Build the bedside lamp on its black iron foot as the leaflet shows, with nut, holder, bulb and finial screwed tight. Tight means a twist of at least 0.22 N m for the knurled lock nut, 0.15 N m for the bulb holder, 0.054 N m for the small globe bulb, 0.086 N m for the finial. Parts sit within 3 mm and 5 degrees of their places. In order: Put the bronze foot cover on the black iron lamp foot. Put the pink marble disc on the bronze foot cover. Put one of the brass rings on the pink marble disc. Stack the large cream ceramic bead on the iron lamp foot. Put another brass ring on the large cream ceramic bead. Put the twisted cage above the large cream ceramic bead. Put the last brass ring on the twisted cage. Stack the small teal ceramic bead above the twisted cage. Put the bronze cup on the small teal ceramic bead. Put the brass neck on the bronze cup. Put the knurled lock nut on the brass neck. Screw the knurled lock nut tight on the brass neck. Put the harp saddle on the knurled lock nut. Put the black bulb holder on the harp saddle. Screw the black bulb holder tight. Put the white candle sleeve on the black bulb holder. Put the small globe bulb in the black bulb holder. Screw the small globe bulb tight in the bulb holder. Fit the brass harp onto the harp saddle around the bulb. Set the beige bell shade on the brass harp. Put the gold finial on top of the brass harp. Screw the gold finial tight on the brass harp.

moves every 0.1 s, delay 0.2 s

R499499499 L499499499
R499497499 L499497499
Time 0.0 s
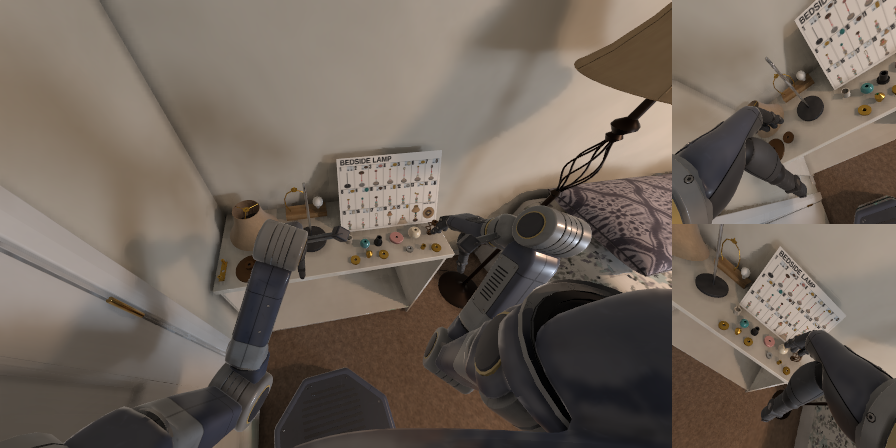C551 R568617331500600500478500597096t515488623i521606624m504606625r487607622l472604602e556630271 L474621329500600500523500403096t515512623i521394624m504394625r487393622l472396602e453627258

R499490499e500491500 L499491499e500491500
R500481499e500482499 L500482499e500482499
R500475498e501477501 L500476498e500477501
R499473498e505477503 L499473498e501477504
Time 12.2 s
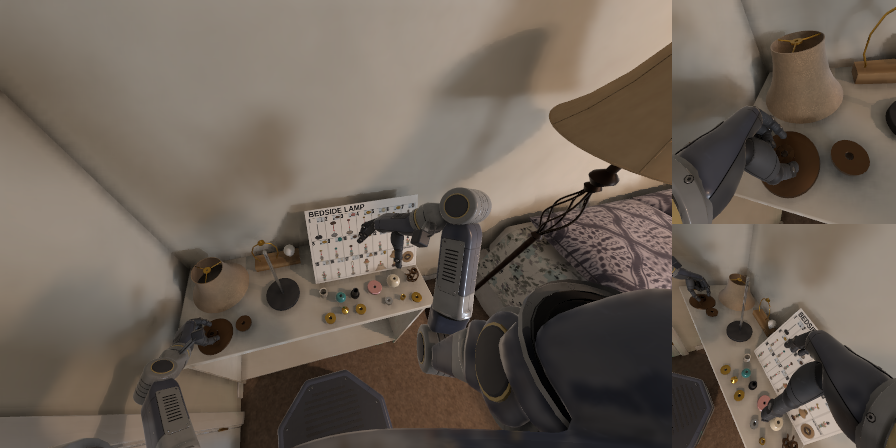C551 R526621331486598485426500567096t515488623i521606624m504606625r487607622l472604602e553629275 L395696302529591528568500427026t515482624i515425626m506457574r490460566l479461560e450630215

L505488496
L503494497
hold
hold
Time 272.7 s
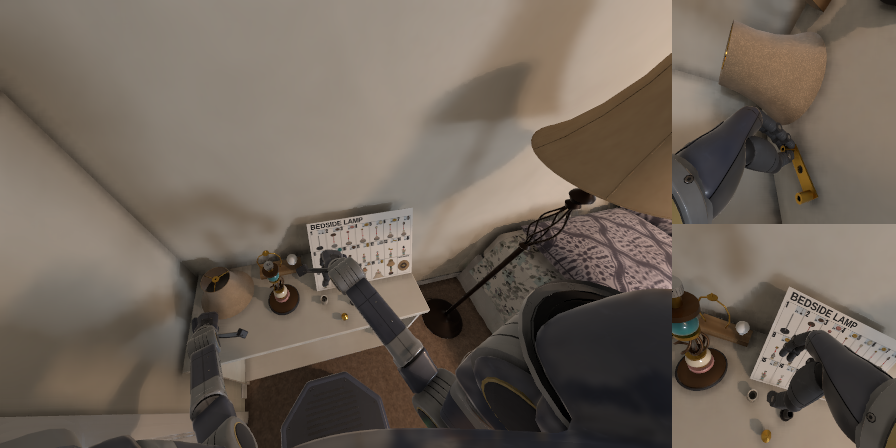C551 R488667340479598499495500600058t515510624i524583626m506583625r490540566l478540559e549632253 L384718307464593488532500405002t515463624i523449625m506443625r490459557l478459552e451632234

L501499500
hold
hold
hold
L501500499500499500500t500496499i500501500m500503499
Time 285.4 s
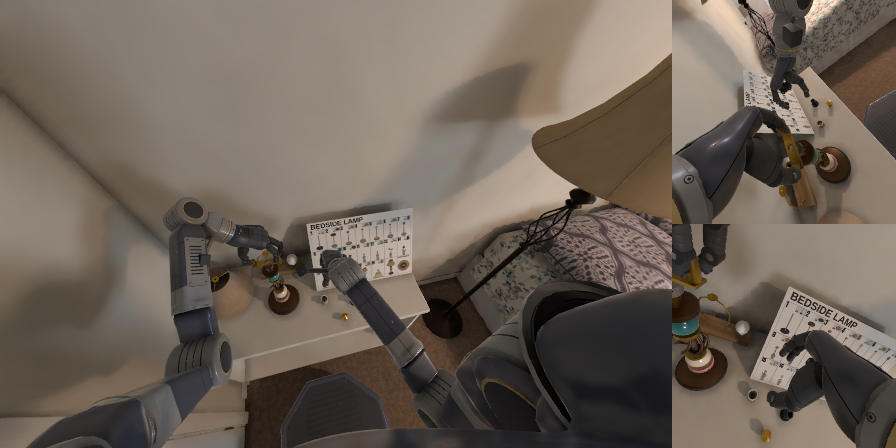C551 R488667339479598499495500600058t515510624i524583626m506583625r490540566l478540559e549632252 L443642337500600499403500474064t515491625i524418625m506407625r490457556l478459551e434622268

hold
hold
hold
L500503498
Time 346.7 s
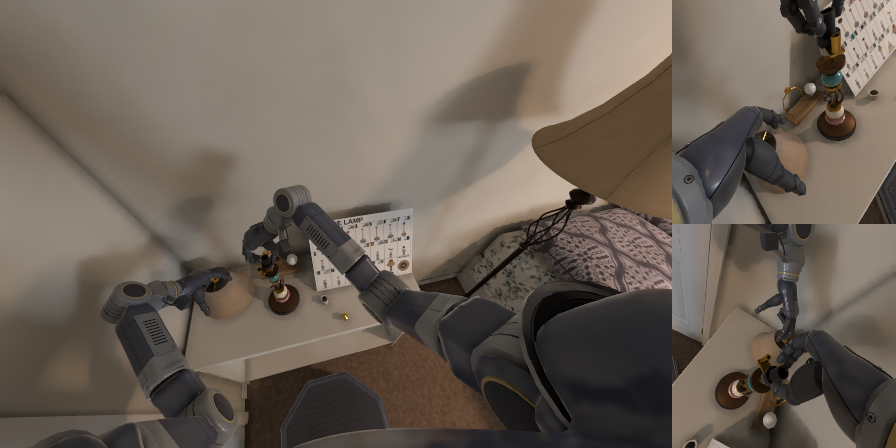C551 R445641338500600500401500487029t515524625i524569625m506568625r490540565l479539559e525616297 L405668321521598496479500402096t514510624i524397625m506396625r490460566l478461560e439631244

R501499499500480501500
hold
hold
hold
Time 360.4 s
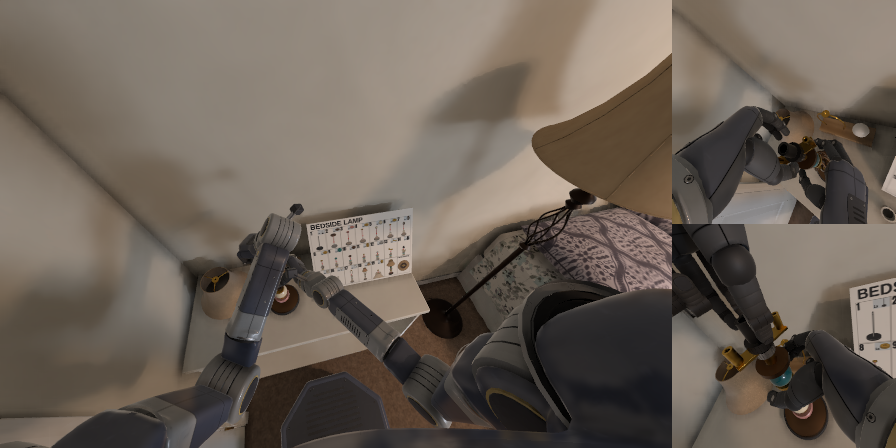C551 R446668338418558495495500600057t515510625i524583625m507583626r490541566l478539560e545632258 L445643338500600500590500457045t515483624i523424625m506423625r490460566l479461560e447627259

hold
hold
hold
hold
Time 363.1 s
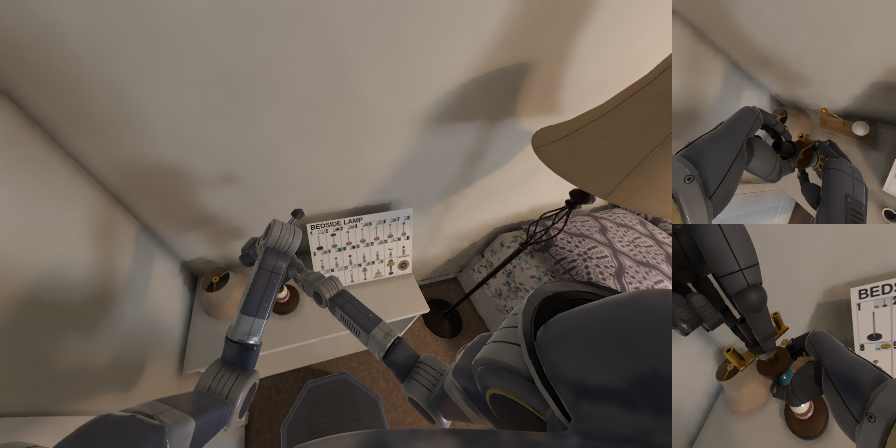C551 R446668338418558495495500600032t515522624i524569625m507570626r490541557l479541552e545632259 L445647338500600500590500457026t515476624i523435625m506435625r490460561l479460555e447628258

Rt500516496i499492498r499501499 Lr500499497l500499498
Rr500501499
Ri499493498
Lr500499499l500499498
Rt500518496i499492498m500490497
Ri499491498
Rt501519496 Lr499499499
L500499499500504500500
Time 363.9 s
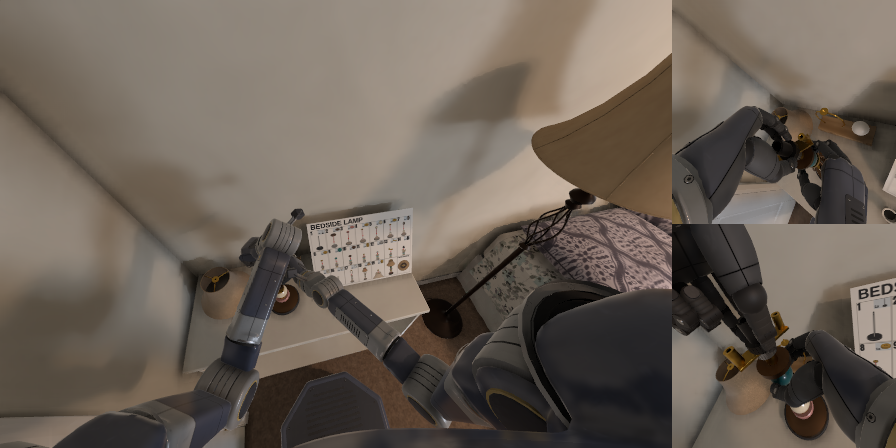C551 R446668338418558495495500600032t515522624i524569625m506570626r490543556l478542551e545632259 L445646338500600500590500457026t515476624i523435625m505435625r490459557l478459552e447628258

Rt500518496 L501499499500511500500
L501499499500516500500
Rt500516496i498492498 L501499499500518500500t501469489i498515495m500515494r500499500
L501499499501515500500t501466487i498517494m500516493
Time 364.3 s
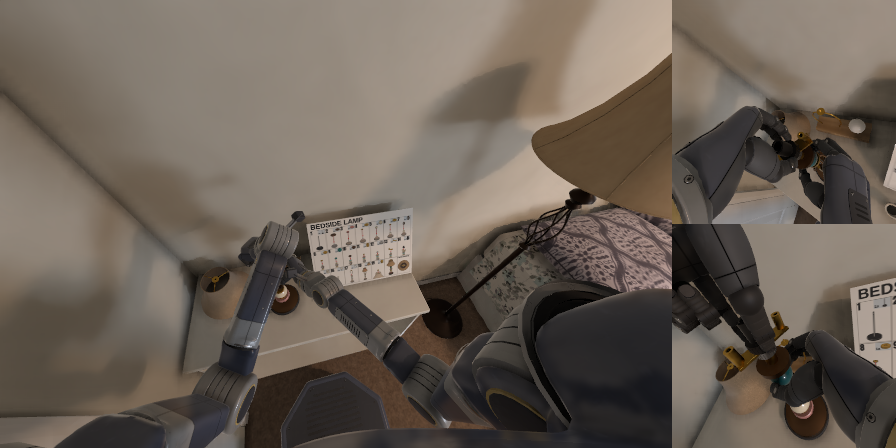C551 R446668338418558495495500600032t515522624i524569625m507570626r490543556l478542551e545632259 L445646338500600500585500447026t517476624i523435625m505436625r490458556l478459551e446628256

Rt500515496m499491497 Lt501463485i498519493m500518492
Lt500463485
Rt500516496m499490497
Rt501519496i499491498
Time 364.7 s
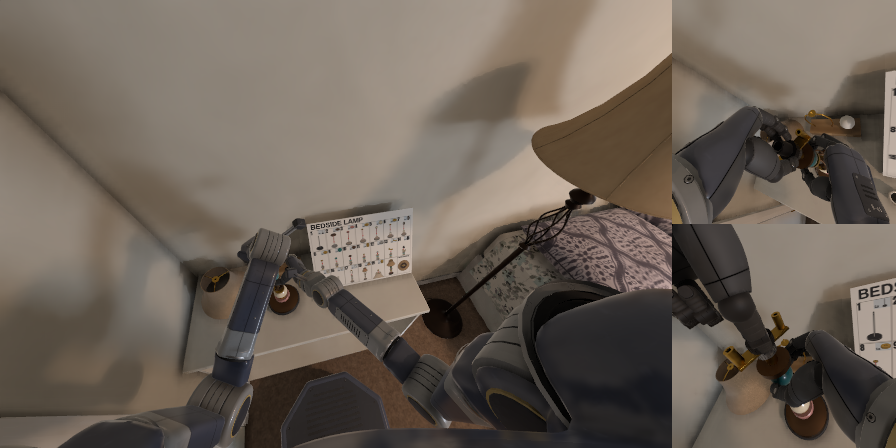C551 R446668338418558496495500600032t515522624i524569625m506570626r490543556l478542551e545632259 L445646338500600500575500434025t517476624i524435625m505436625r490457556l478459551e445630252

Rt501521495i499490497m500489496 L500499499500505500500
L500499499500514500500
Rt501520495 L500499499500514500500
Ri499491498 L500499499500507500500t498463485
hold
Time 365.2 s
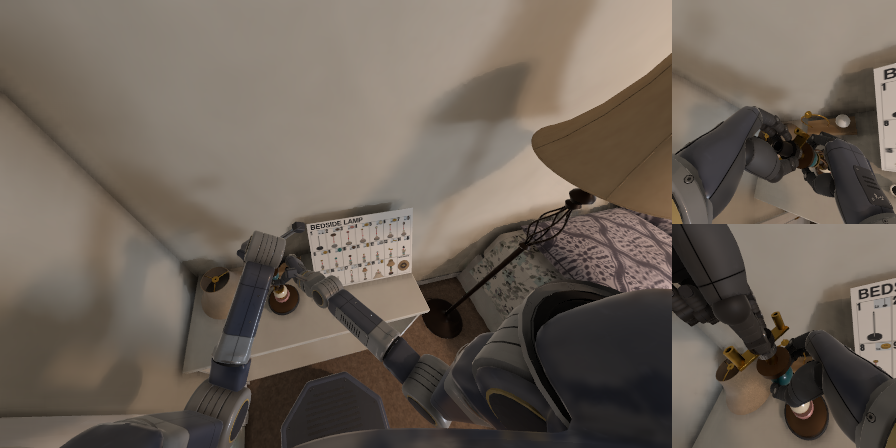C551 R446668338418558495495500600032t515522624i524569625m506570625r490543556l478542551e545632259 L445646338500600500566500425025t518476624i524435625m505436625r490457556l478459551e444630250

hold
L501499499500509500500
L500499499500517500500
Rt500519496 L500499499501513500500
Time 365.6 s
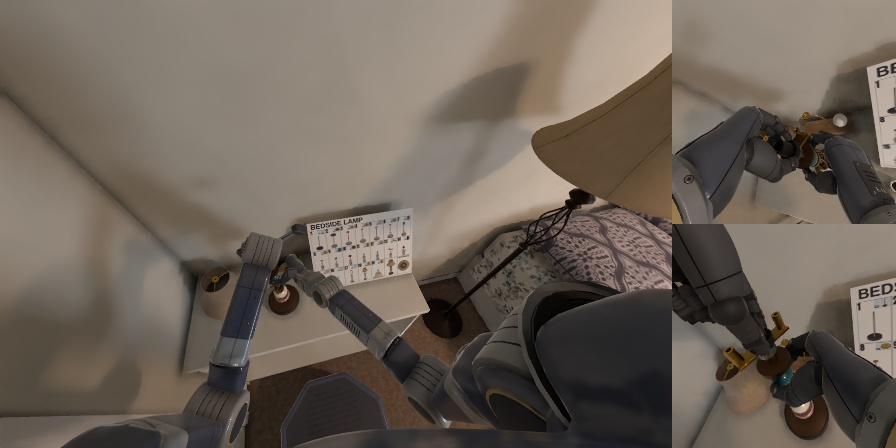C551 R446668338418558495495500600032t515522624i524569625m506570625r490543556l478542551e545632259 L445646338500600500563500422025t518476624i524435625m505436625r490457556l478459551e444630249

Lt496463485
hold
hold
Rt500517496m500490497 L500499499500506500500
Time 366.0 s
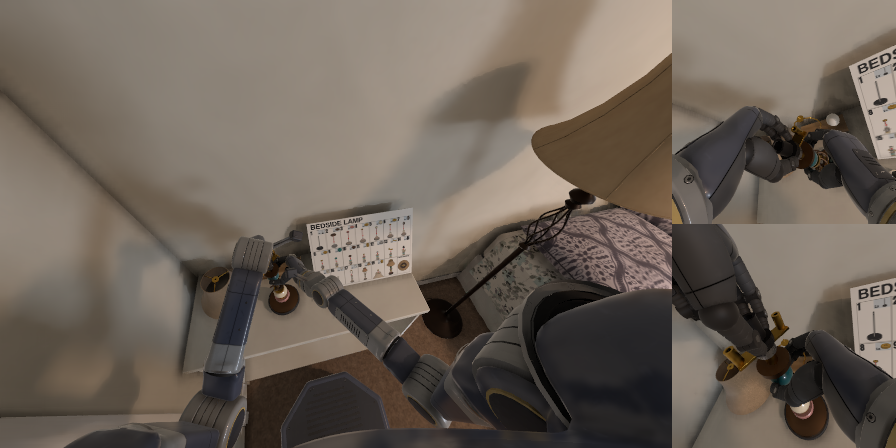C551 R446668338418558495495500600032t515522624i524569625m507570625r490543556l478542551e545632259 L445646338500600500551500414025t518476624i524435625m505436625r490457556l478459551e443631247

Rt500516496i498492498 L500499499500511500500
L500499499500509500500t495463485m501517492
Rm499491497
hold
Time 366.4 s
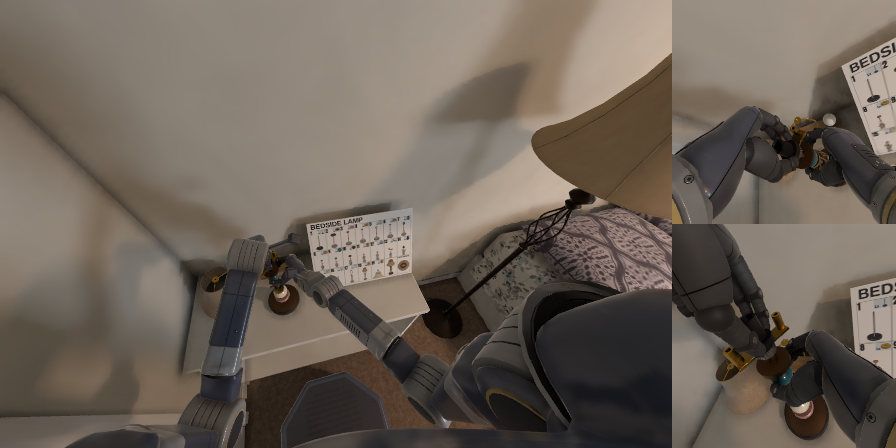C551 R446668338418558495495500600032t515522624i524569625m507570626r490543556l478542551e545632259 L445646338500600500544500410025t518476624i523435625m505436625r490457556l478459551e443631246

Rt500517496m500490497 Lt494463484
Rt500518496i499491498 Lt495471490i498514495m499513494
Lt497490498i499505499m500505499
L501499499500500500500t500501500i500499500m500499500
Rt500517496 Lt500502500i500498500m501498500
L501500499500501500500t500503500i500497500m500497500
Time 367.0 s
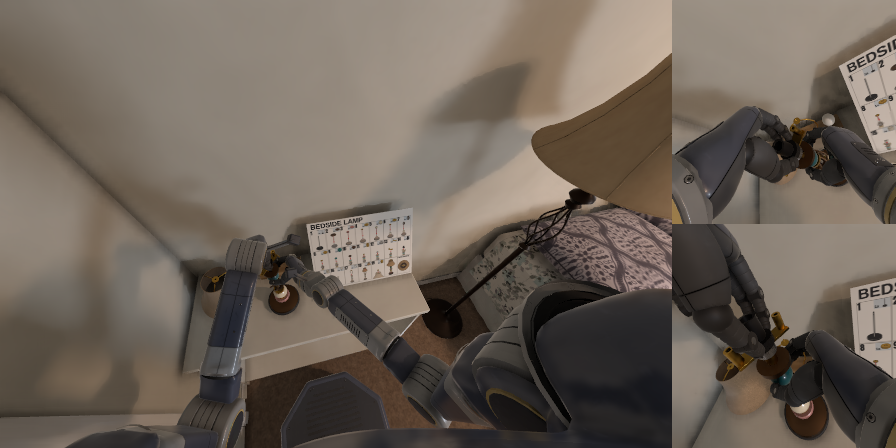C551 R446668338418558495495500600032t515522624i524569625m507570626r490543556l478542551e545632259 L445646338500600500542500409026t518476624i524435625m506436625r490457556l478459551e443631245

Lt499503500i500496500m500496500
L500500498500497500500t498507500i500492500m500489500r500501502l500501504
L500499498500483500500t497504500m500491500r500502506l500501503
L501499499500468500500t498502500m500494500r500501504l501502506
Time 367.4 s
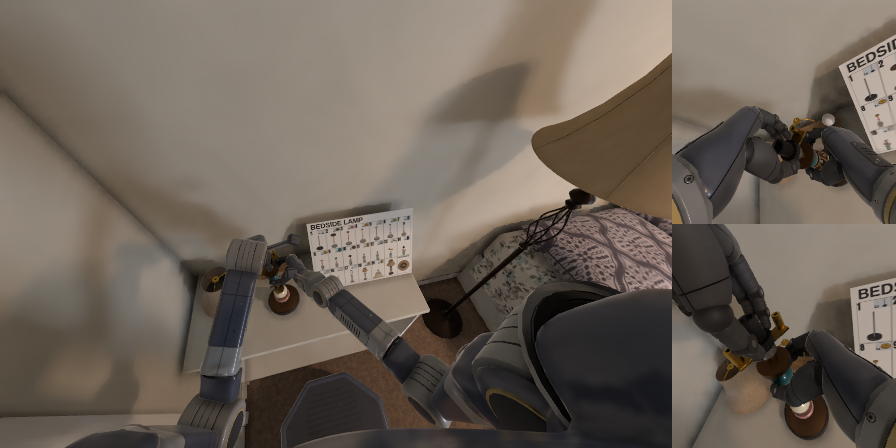C551 R446668338418558495495500600032t515522624i524569625m507570626r490543556l478542551e545632259 L445646338500600500542500409033t518480625i524431625m506432626r490457556l478459551e443631245

L501500500500460500500t498499500l501500503
L501500499500458500500r500500502l500500503
L500499499500458501500t499499500l500500502
L500498499500462501500r500500503
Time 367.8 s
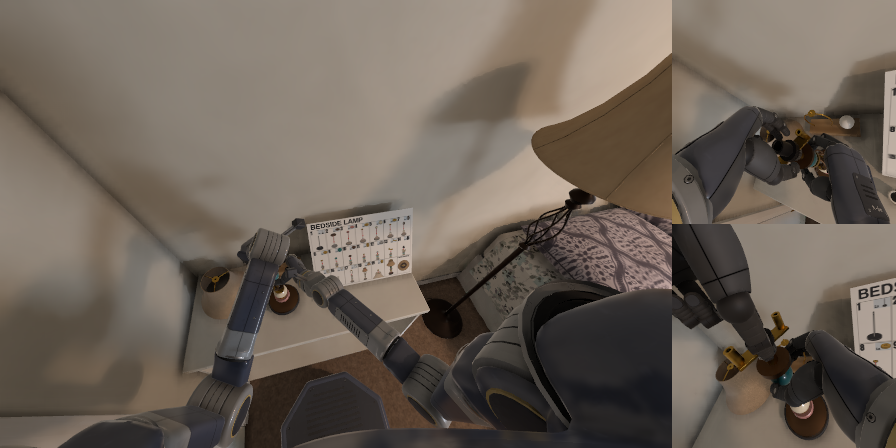C551 R446668338418558495495500600032t515522624i524569625m507570626r490543556l478542551e545632259 L445647338501600500580500440044t515483625i524425625m506424626r490458561l479460556e445630252

L501499499500476500500r500500502
Lr500500502l501500501
hold
Lr500501501
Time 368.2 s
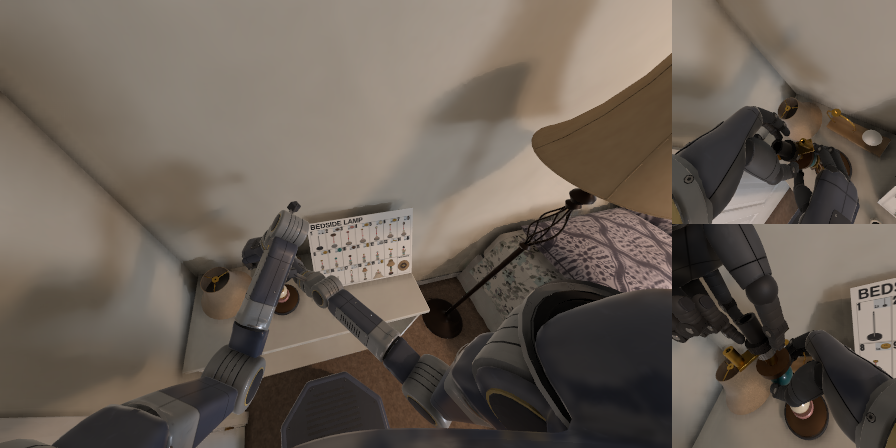C551 R446668338418558495495500600032t515522624i524569625m507570626r490543556l478542551e544632258 L445647338500600500598500481044t515483625i524425625m506424626r490459564l478460558e449625263

Lr500501501l500501501
hold
Lr500500501
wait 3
L500499498
Rt499516496i499492498
hold
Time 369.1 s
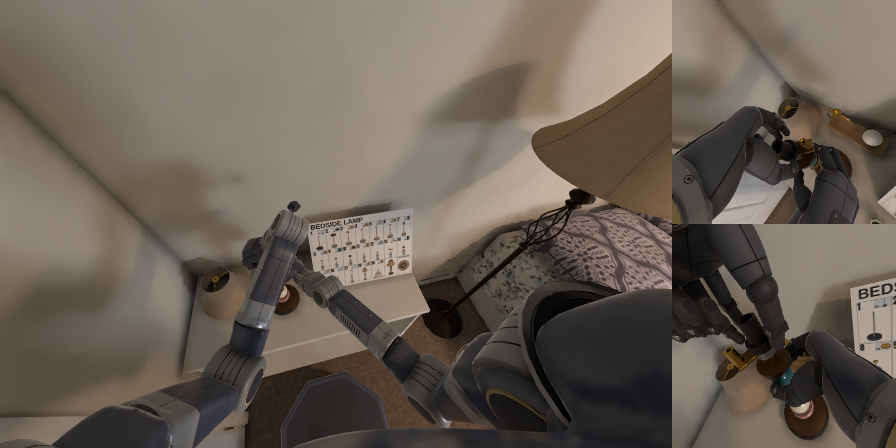C551 R446668338418558495495500600032t515522624i524569625m507570626r490543556l478542551e545632259 L445647338500600500598500481044t515483625i524425625m506424626r490460566l478461560e450625263

hold
Lt500494500i500505500m500506500
hold
hold
Rt500517496i499491498m499490497 Lt500495500i500505500m500506500
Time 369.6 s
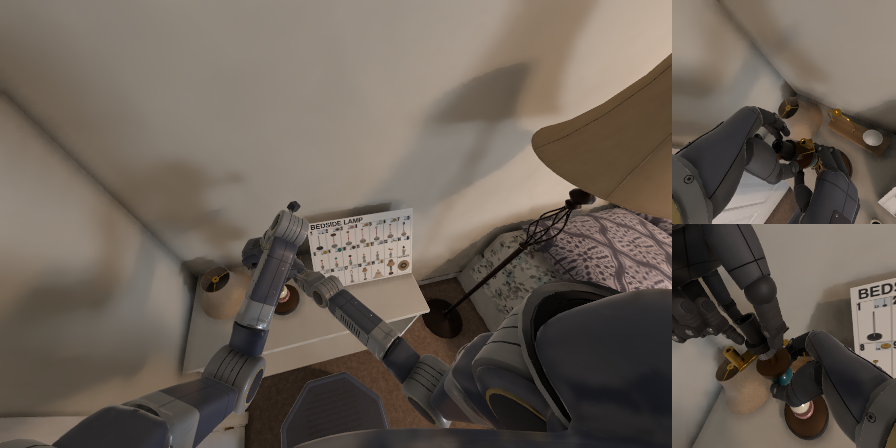C551 R446668338418558495495500600032t515522624i524569625m507570626r490543556l478542551e545632259 L445646338500600500598500481039t515480625i524427625m506427626r490460566l478461560e450625263

Lt500501500m500506500
Lt500501500i500505500m500506500
Li500505500m500501499
Li500505500m500500499
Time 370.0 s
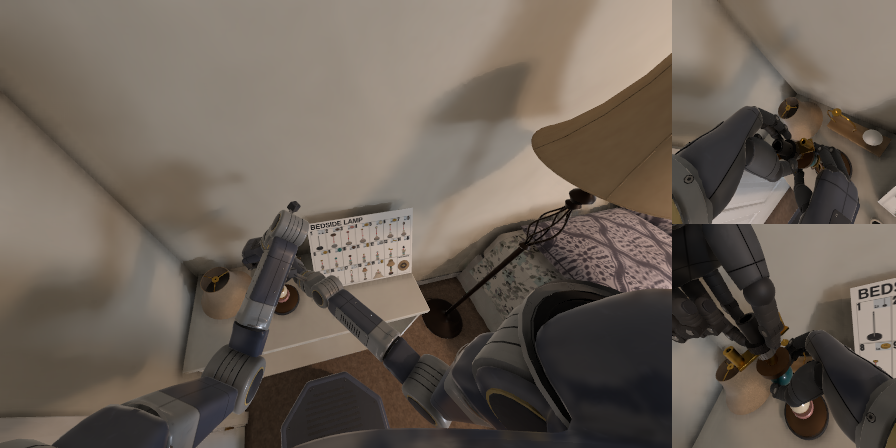C551 R446668338418558495495500600032t515522624i524569625m506570626r490543556l478542551e545632259 L445646338500600500598500481031t515478625i524432625m506433626r490460566l478461560e450625263

Lt501491498i499503499m500505498
Lt502476494i498509497m500512496r500500497l501499498
Lt503470490i498513495m499515494
Lt502472491r500500497l501499497
Lt502472491r500500497l501500497
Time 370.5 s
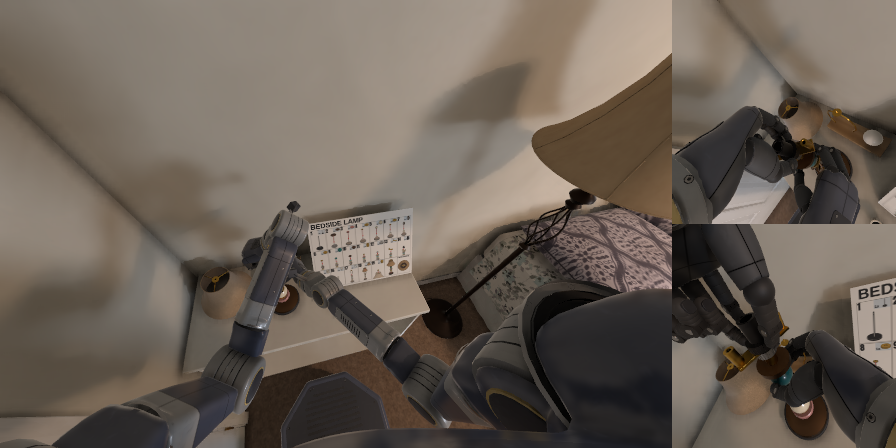C551 R446668338418558495495500600032t515522624i524569625m506570626r490543556l478542551e545632259 L445646338500600500598500481027t515476624i524435625m506435625r490460565l479461559e450625263

L500499498i498514496m500514495
Lr500500497l500500498
Lr500500497l500500498
hold
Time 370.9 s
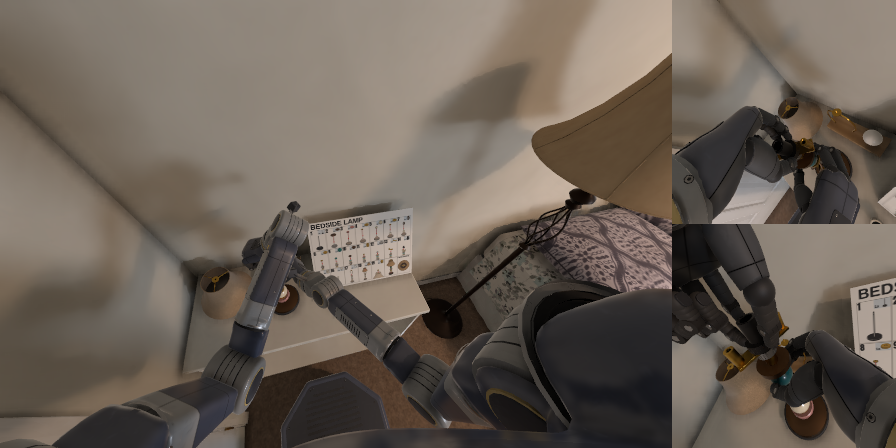C551 R446668338418558495495500600032t515522624i524569625m506570626r490543556l478542551e545632258 L445646338500600500598500481026t515476624i524435625m505435625r490460562l479461556e450625263

Lr500499497l500499498
hold
hold
Lm500514494r500499498l500499498
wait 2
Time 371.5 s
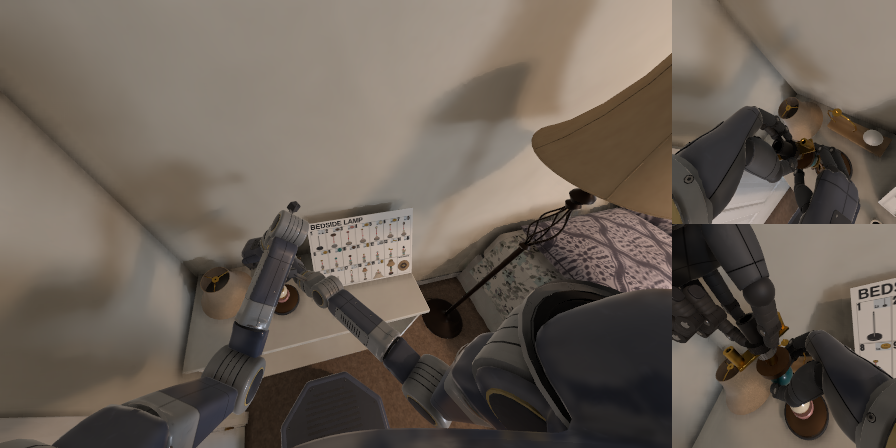C551 R446668338418558495495500600032t515522624i524569625m506570626r490543556l478542551e545632258 L445646338500600500598500481026t515476624i524435625m506435625r490458557l478459552e450625263

Lr499498499
L500500499500505500500
L500499499500514500500
L500499499500521500500t501468489i497515495m499516493
L501500500500523500500t500465486i497517493m499517492
L501499500500518500500t498461484i497520493m499518492
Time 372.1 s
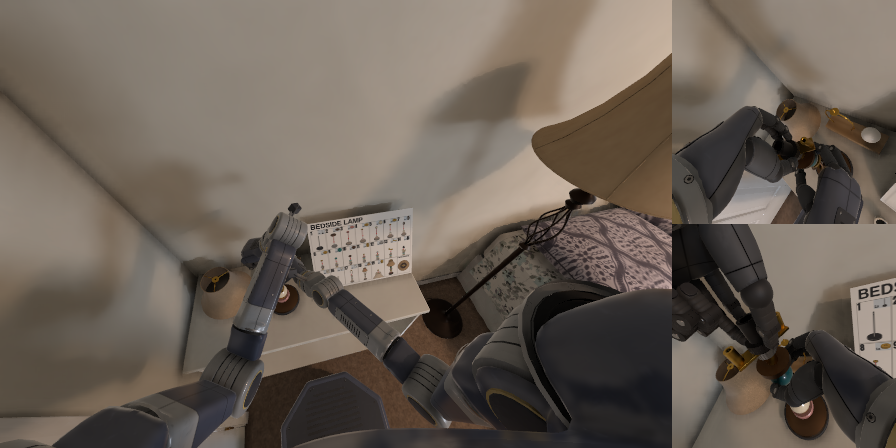C551 R446668338418558495495500600032t515522624i524569625m506570626r490543556l478542551e545632259 L444646338500600500596500472026t518476624i524435625m507436625r490457555l478459551e448626261

L501499500501509500500t496461484m499517492
L502499500501503500500t494462484
Lt493462484
hold
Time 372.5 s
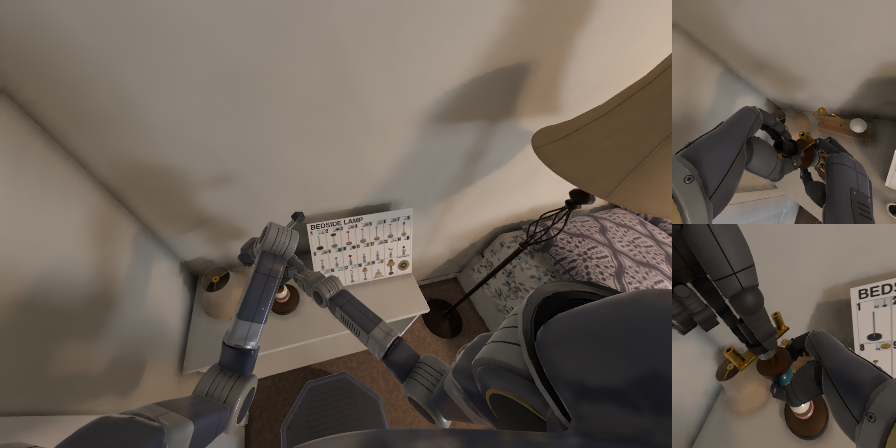C551 R446668338418558496495500600032t515522624i524569625m506570626r490543556l478542551e545632259 L445646338500600500586500449025t522476624i523434625m506437625r490457555l478459551e446628256

Rt499516497i498491498 L501499500500504500500t492463484i498520492
L501499500500510500500
L501499500500510500500t491463484
Ri499492498m500491497
